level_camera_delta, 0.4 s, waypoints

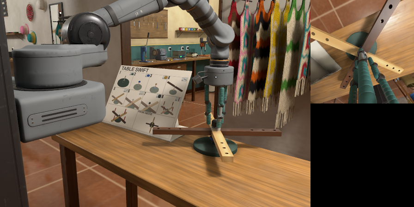R 220 297 936, 0 100 0, 92 0 -40, 39. Base. Camera 400, 0 24 97, 100 1 0

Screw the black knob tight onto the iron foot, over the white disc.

R500499500500398500500
